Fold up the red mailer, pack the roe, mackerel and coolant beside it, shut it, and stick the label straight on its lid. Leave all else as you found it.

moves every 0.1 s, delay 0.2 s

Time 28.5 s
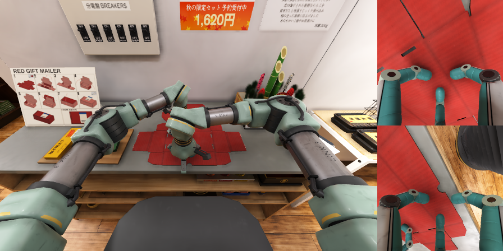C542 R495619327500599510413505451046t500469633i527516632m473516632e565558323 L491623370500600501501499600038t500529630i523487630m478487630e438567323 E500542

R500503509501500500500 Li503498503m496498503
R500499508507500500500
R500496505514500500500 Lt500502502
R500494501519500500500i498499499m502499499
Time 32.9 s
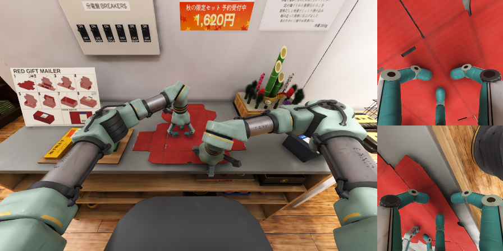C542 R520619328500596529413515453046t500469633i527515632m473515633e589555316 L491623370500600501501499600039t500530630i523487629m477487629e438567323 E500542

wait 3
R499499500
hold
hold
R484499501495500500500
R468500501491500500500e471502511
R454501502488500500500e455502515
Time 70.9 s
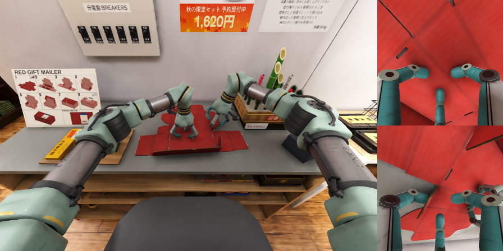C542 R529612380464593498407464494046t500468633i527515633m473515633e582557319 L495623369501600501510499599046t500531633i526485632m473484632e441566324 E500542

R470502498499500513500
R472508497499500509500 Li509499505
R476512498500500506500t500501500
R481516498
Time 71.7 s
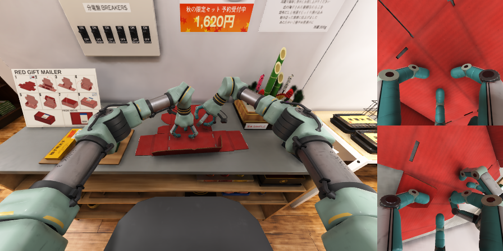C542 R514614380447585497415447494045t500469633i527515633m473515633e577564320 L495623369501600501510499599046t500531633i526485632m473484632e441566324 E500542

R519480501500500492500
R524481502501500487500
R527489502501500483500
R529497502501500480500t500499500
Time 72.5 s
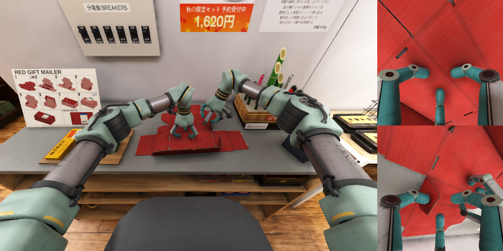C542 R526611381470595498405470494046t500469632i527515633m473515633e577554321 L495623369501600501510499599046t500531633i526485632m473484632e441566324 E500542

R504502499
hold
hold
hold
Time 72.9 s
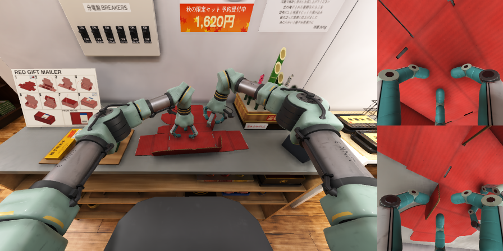C542 R529613381482598499402482494046t500469632i527515633m473515633e576553321 L496623369501600501510499599046t500531633i527485632m473484632e441566324 E500542

R505480491 L500503498
R512464481 L499495496i512498505
R527463472501500499500 L499493486m490497505
R541478466500500498500 L497495473t500501500
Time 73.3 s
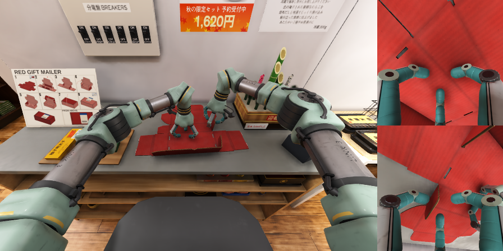C542 R531609378483598499402482494046t500469632i527515633m473515633e579550319 L496623368501600500510500599050t500532634i529485634m470484634e441566323 E500542

R559496462500500497500 L496497462t500499499i504499502m497498502
R571507462500500496500 L496500460t500498498i499500500m501499500
R574515465500500496500 L497508470t500499499i497501499m504500499
R568521470500500496500 L498517483i495501498m506501498
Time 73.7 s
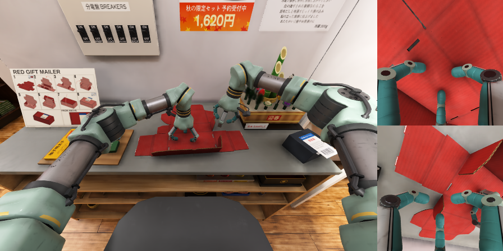C542 R543604369485599499401485494046t500469632i527515633m473515633e592546314 L495621360500600500510500599060t500532634i537484637m463482637e436566322 E500542

R549531479 L499517492i495501498m506501498
R529538488499500497500 L498516496t500498499i494500499m506500499
R513533495 Lt500498499i494499500m506499500
Lt500499499i493498500m506498500
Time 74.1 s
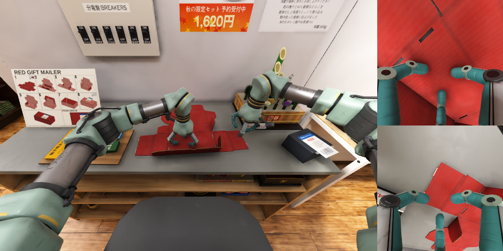C542 R564613360488599500401488494046t500469632i527515633m473515633e611551303 L494623356501600501510499599052t500531633i534488632m468485633e432568322 E500542

Lt500499499i493498501m506498501
R499501499 Lt500501501i493497502m506498502
Li494496503
Lt500502502i495495503m504498503
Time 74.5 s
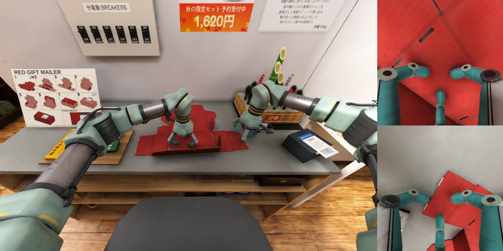C542 R565619360490599499401490494046t500469632i527515633m473515633e611553303 L494624355501600500510499599045t500529631i528487630m473485631e432569322 E500542

R498502500501500499500 Lt500502503i497495504m502498504
R498508500501500497500 L498511498499500501500i499495504
R497513499 Lt500503503i501495504m501498504
R496513499500500497500 Li502495504m500497504
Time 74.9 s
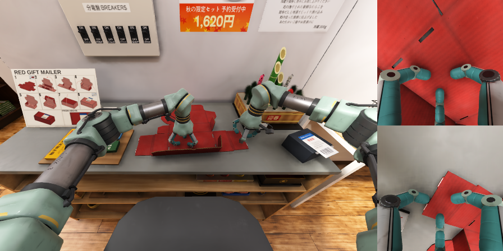C542 R565619360490600500401490494046t500469632i527515633m473515633e611553303 L494623356501600501510499599041t500530632i523486631m475485631e432569322 E500542

R494510499
R490505499 Lt500504503i503494504m499497504
R490501499500500503500 Li504494505
R491498499499500510500 Li505494505m498497505
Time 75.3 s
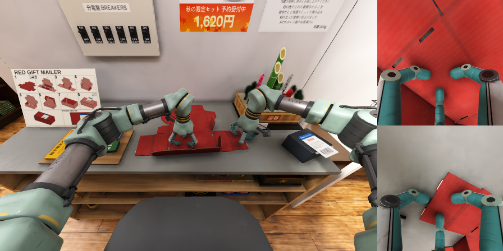C542 R564623360493600500400493494046t500469632i527515633m473515633e610555304 L494623356500600500510499599041t500530632i523486631m475485631e432568322 E500542

R495496499499500516500 Li506493505
R498494500498500521500 Lt500505503m497497505
R499493500498499521500t500502500 Li507493505
R499493500498499520500t500503500 Li507493505m495497505
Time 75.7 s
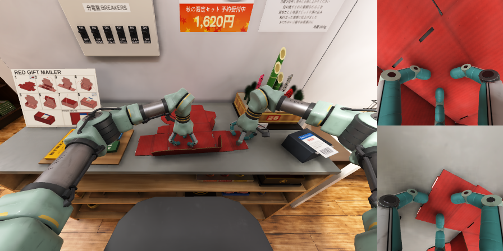C542 R562622360480598499402480494047t500467633i527515632m473515633e612558302 L494623356500600501510499599042t500530632i524485632m476485632e432568322 E500542

R499493500499500518500t500504500 Lt500505503i508492505
R498494500499500516500 Lm494496505
R498494499499500515500t500505499 Li509492505m493496505
R497494499499500513500t500506499 Li510492505
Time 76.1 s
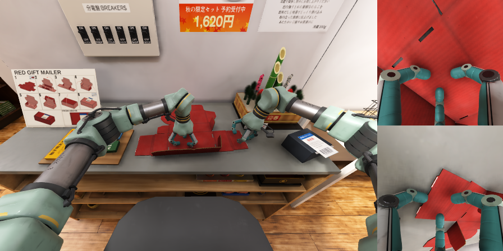C542 R562620360462592498408462494048t500466634i527515632m473515633e615561299 L494623356500600501510499599042t500530632i524485632m476485632e432568322 E500542

R497494499499500511500t500507498 Lm492496505
R496495499499499509500 Li511492505
R495494499500499508500t500508498 Lm491496505
R495494499500499507500 Lt500504502m490496505
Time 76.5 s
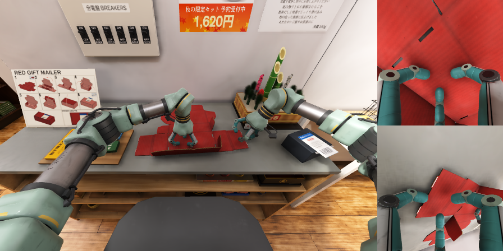C542 R562618360451587497413451495047t500466634i527515632m473515633e617563297 L494623356500600501510499599043t500530632i525484632m476485632e431568322 E500542

R494493499500500506500t500508497 Li511493506
R493494499t500509497 Li511493506m489496505
R492493499 Li512493506m488495505
R491494499
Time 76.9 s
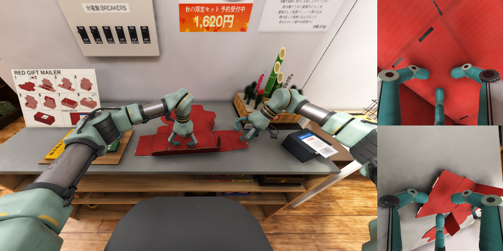C542 R562617360447585497415447495047t500467633i527515633m473515633e617563296 L494623356500600501510499599044t500531632i525484632m476485632e431568322 E500542

R491493499 Lm487495505
R491493499t500507499 Lm487495506
R490492499 Li513493507
R489492499t500506500 Lm487495506
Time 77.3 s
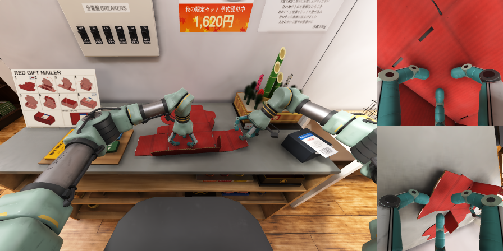C542 R562615360446584497416446495045t500470631i527515632m473515633e618563296 L494623356500600501510499599045t500531632i526484632m475485632e431568322 E500542

R488492499 Lt500503503i514494507
R487492498500499499500t500504501 Lm487495506
R486492498500499498500t500502502 Lt500502502m487495506
R486492498500499497500 Lm487495506
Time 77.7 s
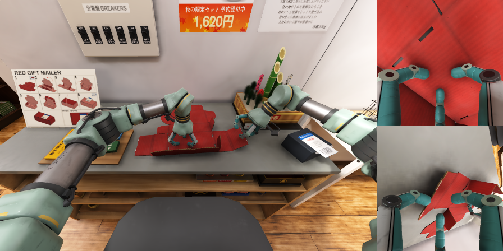C542 R561612360446584497416446495043t500472630i527515633m473515633e617562296 L494623356500600500510500599045t500531632i526484632m474485632e431568323 E500542

R485492498500499497500t500500503 Li514494507
R483491498500499497500t500500504
R490494499500499493500t500499504 Li515494507m487495506
R503499500500499486500t500498504
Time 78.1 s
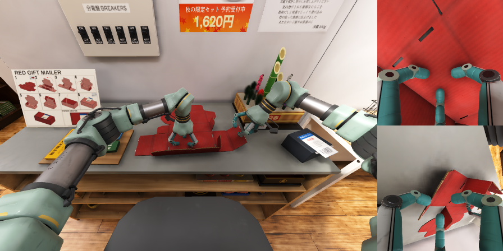C542 R559609360450586498414449495043t500473630i527515633m473515633e617560297 L494623356500600500510500599046t500531633i526484632m473484632e432568323 E500542

R516511501500500483500t500497504
R522524501501500484500
R520532501501500488500t500498500 Lt500501502
R511534500501500491500t500499498 Li515494506
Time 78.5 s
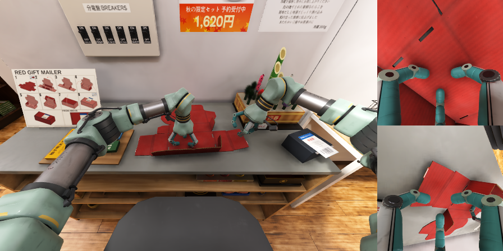C542 R560610360461592497408461494044t500471634i527515633m473515633e615556299 L494623356500600500510500599046t500531633i526484632m473485632e432568322 E500542

R502527500t500499498 Lm488495506
Li516495506
R498506500 Li515495506
hold
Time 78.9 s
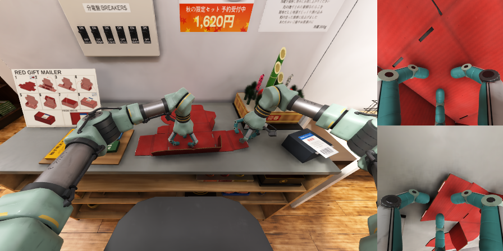C542 R564621360470595498405470494045t500469633i527515633m473515633e615559299 L494623356500600500510500599047t500531633i527484633m473484633e432568322 E500542

hold
hold
R493500500500500499500 Li514496506
R487499499500500498500 Lm489496506
R485493499500500499500
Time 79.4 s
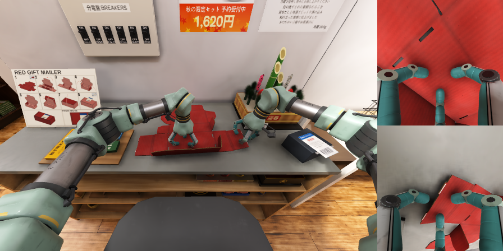C542 R565621360471596498405471494046t500469633i527515633m473515633e615559299 L494623356500600500510500599047t500531633i528484633m473484633e432568322 E500542

R487486499500500501500
R487481499500500504500 Li513496506
R483477499499500506500
R480469498499500507500 Li513497506
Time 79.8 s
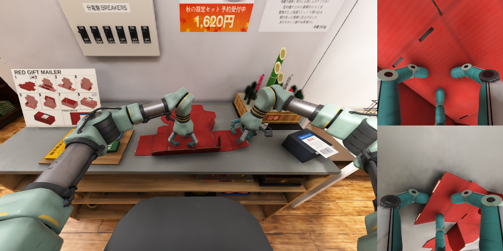C542 R561619360471596498404471494046t500469633i527515633m473515633e614559300 L494623356500600500510500599047t500531633i528484633m473484633e432568322 E500542

R477461498499500507500
R472453498500500507500
R466450497500500507500 Li512497506
R458453497500499507500t500501499
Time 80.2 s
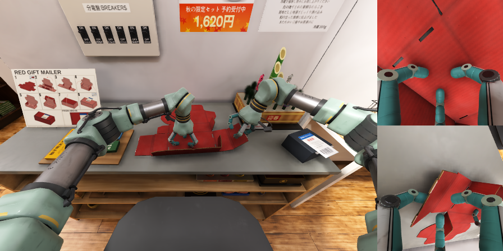C542 R555610359464593498407464494046t500468633i527515633m473515633e613556301 L494623356500600500510500599047t500531633i528484633m473484633e432568322 E500542

R451458496499499506500 Lm490496505
R445467496
R440475495499500503500
R440486495t500502499 Li511498506
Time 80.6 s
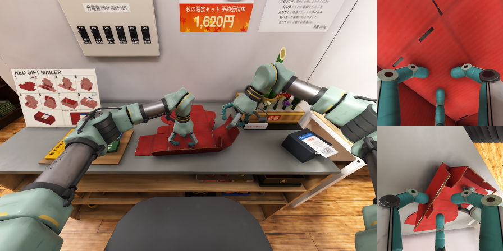C542 R542595359458591497410458494046t500468633i527515633m473515633e610551304 L494623356500600500510500599047t500531633i528484633m473484633e432568323 E500542

R443496495500500500500
R450505496500500498500
R462509497500500497500t500501500
R489503499501500497500
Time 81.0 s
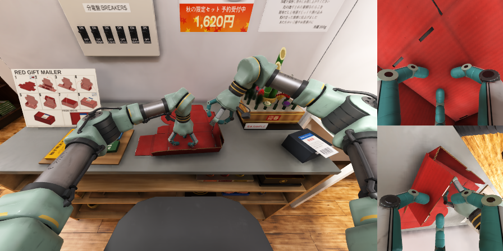C542 R522591357457590497410457494045t500469632i527515633m473515633e598550312 L494623356500600500510500599047t500531633i528484633m473484633e432568323 E500542

R519493501
R546487503501500498500
R562489505500500498500t500499501 Li510498506m491496505
R571497505500500495500 Lt500501501
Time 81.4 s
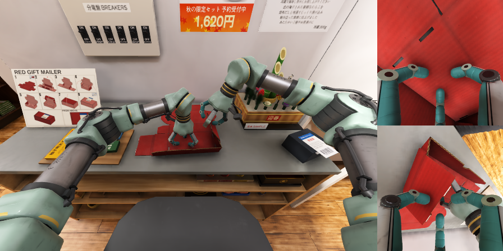C542 R524591357460591498409459494045t500470632i527515633m473515633e598548312 L495623356500600500510500599047t500531633i528484633m472484633e433568322 E500542

R571504506500500493500
R553505504
R530503502
Lt500500501i510499506
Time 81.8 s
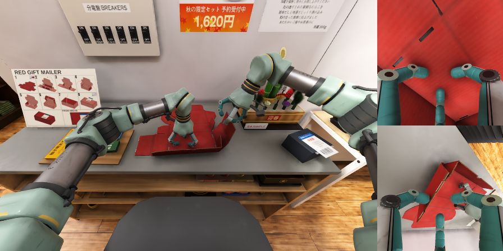C542 R543591359464593498407464493045t500469633i527515633m473515633e606546306 L494623356500600500510500599047t500531633i528484633m473485633e432568323 E500542

hold
Li509499506
hold
R489495502500500495500 L496502499500495500500m492496505
R470489506501500487500 L493483500500486500500e496496500
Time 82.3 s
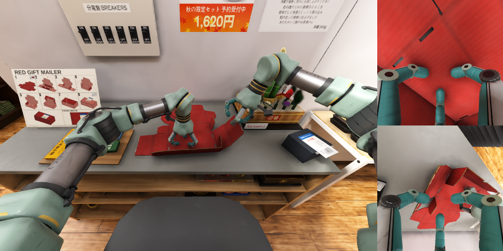C542 R548591359466594498406466493045t500469633i527515633m473515633e609546304 L494623356500600500510500599047t500531633i528484633m472485633e432568323 E500542

R451486510502500481500 L481467503500471500500
R440490512502500480500 L463456507500454500500i507498503
R437501513502500482500 L450457512500442499500t500500499i496500497m504502497e466481495
R437516515502500486500 L445471516499435498500i492501495m507503496e465489493
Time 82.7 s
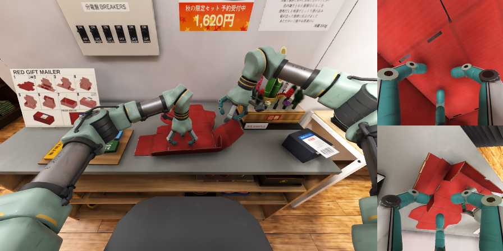C542 R537589361480598498402480493045t500469633i527515633m473515633e596538310 L490616356500600500486500599057t500531634i536483638m465481638e429565321 E500542

R441530517501500489500 L447484524498433497500i492501495m507503496e471495493
R448542517501500490500 L449494532497432496500e477500493
R461549513501500492500 L454498536497432495500
R475552508501500494500 L460500535497432494500t500498498e490503497
